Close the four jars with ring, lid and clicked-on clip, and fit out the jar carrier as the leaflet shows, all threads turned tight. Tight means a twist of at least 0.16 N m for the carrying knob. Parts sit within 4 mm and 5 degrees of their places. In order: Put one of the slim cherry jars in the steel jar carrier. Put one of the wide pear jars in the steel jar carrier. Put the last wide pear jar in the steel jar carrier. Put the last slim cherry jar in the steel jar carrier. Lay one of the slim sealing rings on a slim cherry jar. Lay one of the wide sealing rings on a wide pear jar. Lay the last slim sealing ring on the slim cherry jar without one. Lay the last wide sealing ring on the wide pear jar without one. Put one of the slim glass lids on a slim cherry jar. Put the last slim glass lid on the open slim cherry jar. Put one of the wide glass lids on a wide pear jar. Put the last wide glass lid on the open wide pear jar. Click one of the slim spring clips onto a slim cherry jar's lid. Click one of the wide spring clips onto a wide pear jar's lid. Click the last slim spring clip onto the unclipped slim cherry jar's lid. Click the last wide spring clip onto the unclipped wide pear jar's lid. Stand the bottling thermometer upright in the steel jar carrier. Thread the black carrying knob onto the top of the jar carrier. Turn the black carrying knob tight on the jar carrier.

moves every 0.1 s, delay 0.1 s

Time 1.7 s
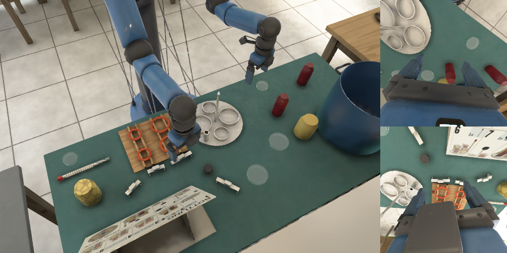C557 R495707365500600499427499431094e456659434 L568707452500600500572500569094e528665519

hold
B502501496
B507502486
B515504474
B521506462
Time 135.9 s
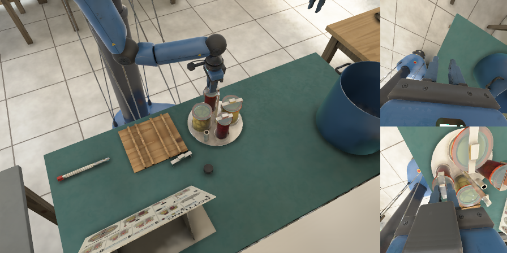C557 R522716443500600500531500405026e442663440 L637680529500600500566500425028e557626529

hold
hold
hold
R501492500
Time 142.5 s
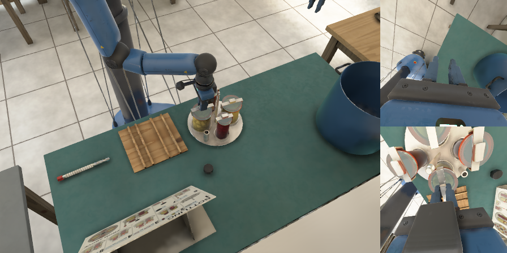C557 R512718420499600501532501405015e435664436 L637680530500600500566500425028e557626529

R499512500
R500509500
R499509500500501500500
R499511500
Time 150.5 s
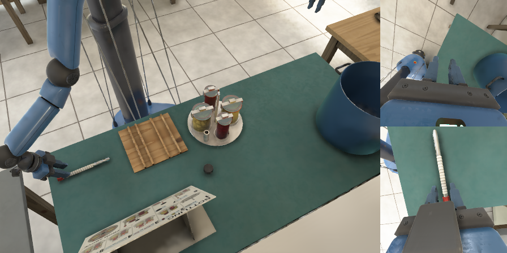C557 R380743361540589520544500410032e398656408 L637680530500600500566500425028e557626529

R499501499
hold
hold
hold
R500504501
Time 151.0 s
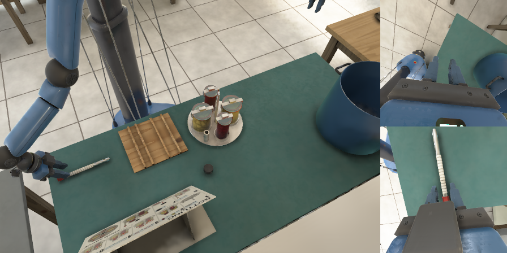C557 R379743361541589520544500410032e398656407 L637680529500600500566500425028e557626529

R500509501
R499514500
R499517500
R500514500
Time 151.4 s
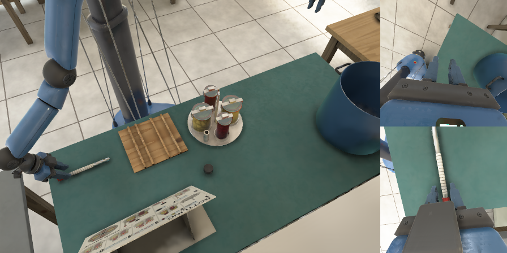C557 R379747361541589520545500410032e396655405 L637680530500600500566500425028e557626529

R500509500500500500500
R500505500
hold
hold
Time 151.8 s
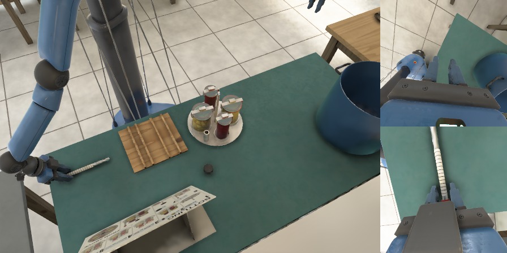C557 R379752361541589520545500411032e393652401 L637680529500600500566500425028e557626529

R499499500500500500468
hold
hold
hold
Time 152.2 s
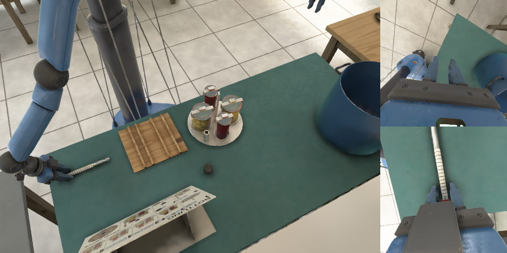C557 R379752361541589520545500411032e393652401 L637680529500600500566500425028e557626529

hold
hold
hold
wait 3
R501499500
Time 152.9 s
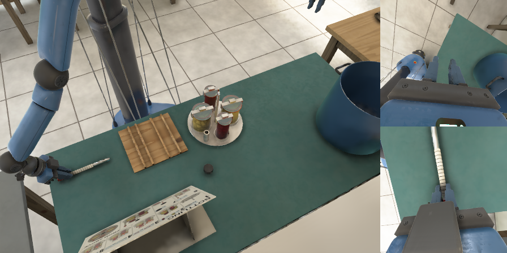C557 R379752361541589520545500410013e393652401 L637680529500600500566500425028e557626529

hold
hold
hold
R499491500
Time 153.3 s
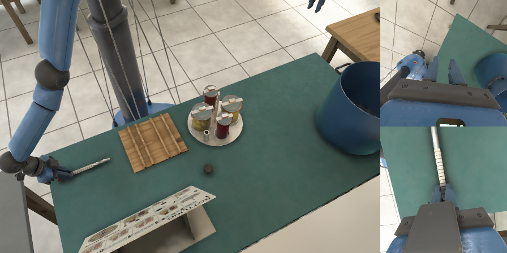C557 R379752361541589520545500411013e393652401 L637680529500600500566500425028e557626529

R500482500499499500500
R504474500497497500500
R509468499494495500500
R520465498491492501500
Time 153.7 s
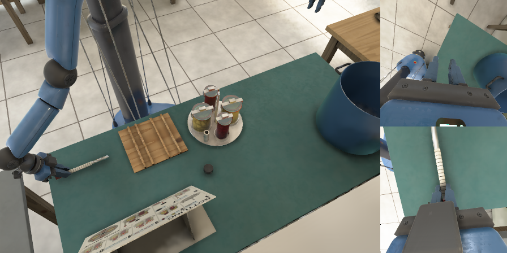C557 R380745360540590519546498411013e398656408 L637680529500600500566500425028e557626529

R531466497488489501500
R540470495486488501500
R545474493486488501500
R548477492486488501500
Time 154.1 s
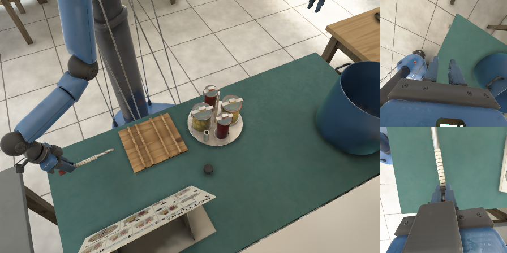C557 R392730359535593508559485421013e411663422 L637680530500600500566500425028e557626529

R549480491486488501500
R550482490485487501500
R550484489485487501500
R550486489485488501500
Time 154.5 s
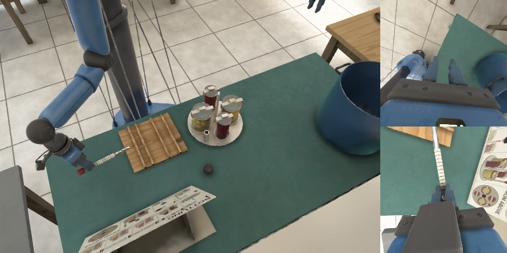C557 R413721355532595494573471438013e420665434 L637680529500600500566500425028e557626529

R551486489485488501500
R551485490485488501500
R550485492485488501500
R550485495486487501500
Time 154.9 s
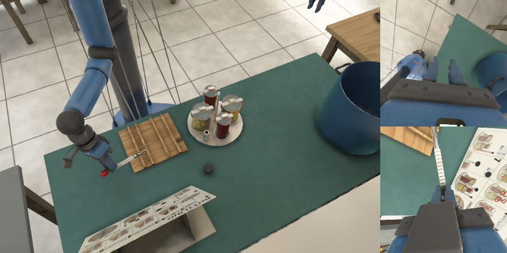C557 R436715351532593479584462460013e422665442 L637680529500600500566500425028e557626529

R550483498486487501500
R548481502485488501500
R547479506485488501500
R545477511485487502500
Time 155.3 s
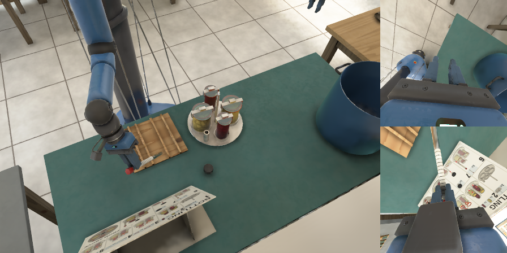C557 R457707350535587466590459485013e420665447 L637680529500600500566500425028e557626529

R543476514485487502500
R541476518486488501500
R539475521486488501500
R537477525485487501500
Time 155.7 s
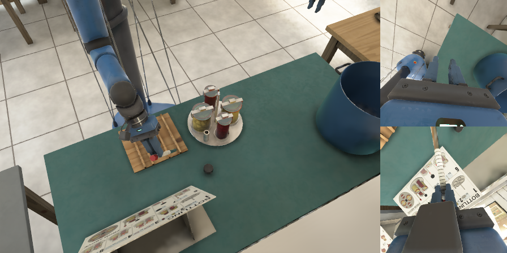C557 R476697356539580454592461511012e415664451 L637680529500600500566500425028e557626529

R537479528485487501500
R535483531486487502500
R534486533486487502500
R532491535486487501500
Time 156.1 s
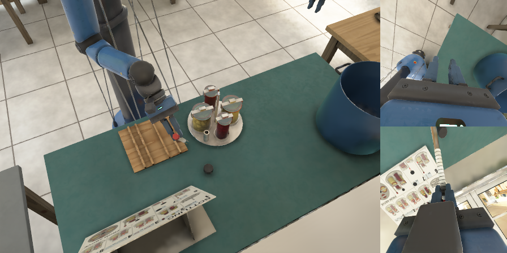C557 R492688368547570445588470537013e407663452 L637680530500600500566500425028e557626529

R531496536486488501500
R529503537486488502500
R527508538486487502500
R524513538486487502500
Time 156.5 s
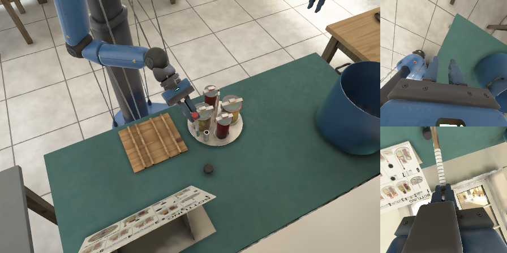C557 R506686384556558441580483558013e400662448 L637680529500600500566500425028e557626529

R522517536487488502500
R516515527490491501500
R510511517493494501500
R505506509497496501500
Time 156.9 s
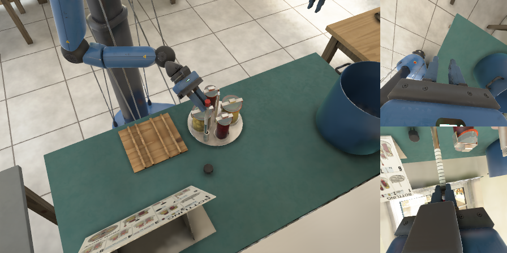C557 R515692399564548440569497572013e398662441 L637680529500600500566500425028e557626529

R502502503
hold
hold
R499502499
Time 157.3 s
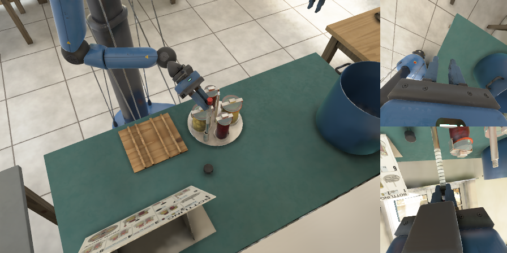C557 R517694402566547441566500575013e398662440 L637680529500600500566500425028e557626529

R499505499501500501500
R500507500
R500507500501500501500
R499507500
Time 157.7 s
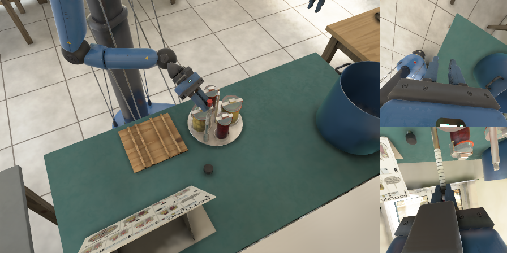C557 R517695401566548442566500575013e399662441 L637680529500600500566500425028e557626529

R499510500
hold
hold
hold
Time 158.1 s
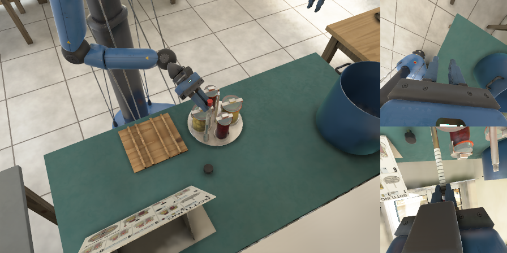C557 R517695402566546441566500575013e399662441 L636680530500600500566500425028e557626529

R499506499
R498503499
R499499499
R499496500
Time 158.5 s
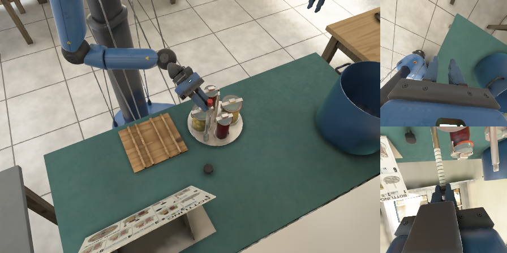C557 R517695402566547442566500575013e399662441 L637680530500600500566500425028e557626529

hold
hold
R500499500
R500499500
